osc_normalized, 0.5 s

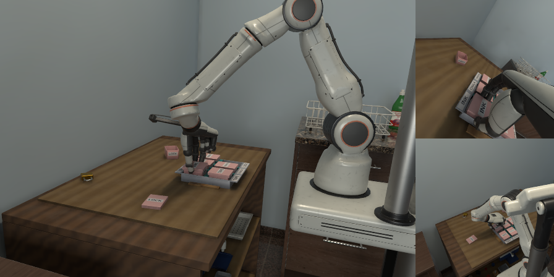R 547 -59 76, 0 -16 -99, 1 -99 16, 55, tips 21 28 177, 33 104 178, 9 104 178, -14 61 79, -31 59 72. Base. Camera 153 1012 459, 30 -92 -25, -95 -32 4

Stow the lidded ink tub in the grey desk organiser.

[-0.001, 0.002, -0.048, 0.000, 0.000, 0.000, 0.21, -0.005, -0.099, 0.016, 0.005, 0.048, 0.007, 0.002, 0.055, 0.014, 0.000, 0.000, 0.000, 0.000, 0.000, 0.000, 0.000, 0.000, 0.000]
